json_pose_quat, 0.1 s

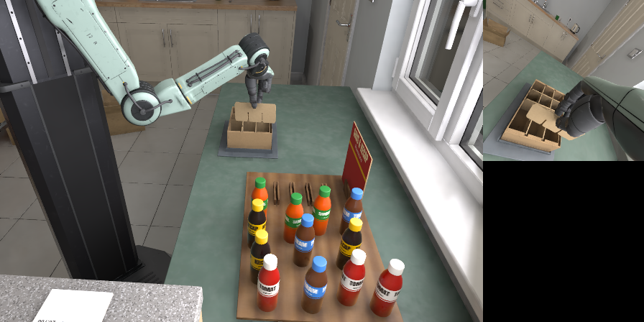R 182 545 974, -5 6 -100, -51 86 8, 0, tips 19 45 148, 31 62 150, 8 63 149, -14 51 67. Base. Camera 944 -266 1467, -59 58 -55, 70 72 1
{"arm": {"position": [0.182, 0.545, 0.974], "rotation": [0.016, 0.266, -0.963, -0.038], "gripper": 0.000, "thumb": [0.019, 0.045, 0.148], "index": [0.031, 0.062, 0.150], "middle": [0.008, 0.063, 0.149], "ring": [-0.014, 0.051, 0.067]}, "base": [0.000, 0.000, 0.000]}

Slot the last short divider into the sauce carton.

{"arm": {"position": [0.154, 0.552, 0.970], "rotation": [0.021, 0.326, -0.944, -0.037], "thumb": [0.020, 0.055, 0.145], "index": [0.030, 0.056, 0.148], "middle": [0.008, 0.057, 0.147]}}
